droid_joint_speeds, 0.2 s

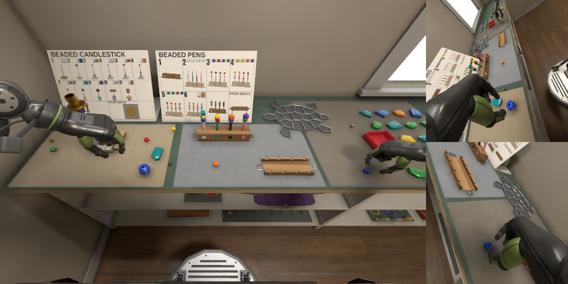R joints 61 83 -80 64 133 -56 -74, 420 -573 47, -1 0 -100, 80 60 0, 19, tips 15 23 125, 15 71 125, 6 44 74, -10 40 66, -21 39 60. L joints 28 61 -7 116 96 -91 -33, 383 279 180, 0 1 -100, -35 94 0, 14, tips 15 -27 124, 15 -67 126, 6 -44 74, -10 -40 66, -22 -39 60. Torso joints 402. Base. Head 0 50. Camera 98 -2 565, 64 0 -77, 0 -100 0

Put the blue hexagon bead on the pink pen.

[-0.06, -0.05, -0.01, -0.07, 0.06, 0.03, -0.08, 0.80, 0.000, 0.000, 0.000, 0.000, 0.000, 0.000, 0.000, 0.000, 0.000, 0.000, 0.000, 0.000, 0.000, 0.000, 0.000, 0.00, 0.00, 0.00, 0.00, 0.00, 0.00, 0.00, 0.86, 0.000, 0.000, 0.000, 0.000, 0.000, 0.000, 0.000, 0.000, 0.000, 0.000, 0.000, 0.000, 0.000, 0.000, 0.000, 0.000, 0.000, 0.000, 0.00, 0.00, 0.00]
